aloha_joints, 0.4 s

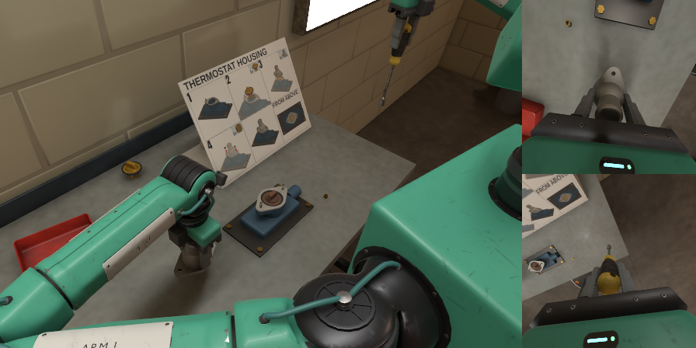R joints 118 62 -91 97 107 -111 -141, 538 -395 363, 0 0 -100, -1 -100 0, 33. L joints 77 62 -83 132 -98 90 -7, 426 256 84, 1 -1 -100, -97 -25 -1, 52. Torso joints 597. Base. Camera -11 444 738, 58 -46 -67, -57 -82 6
[1.346, 1.090, -1.453, 2.297, -1.713, 1.568, -0.117, 0.47, 2.057, 1.076, -1.591, 1.693, 1.864, -1.942, -2.456, 0.30, 0.597, 0.000, 0.000, 0.000]

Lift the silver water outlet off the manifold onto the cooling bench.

[1.250, 1.272, -1.491, 2.291, -1.805, 1.456, -0.288, 0.38, 2.056, 1.075, -1.592, 1.690, 1.863, -1.942, -2.458, 0.21, 0.597, 0.000, 0.000, 0.000]
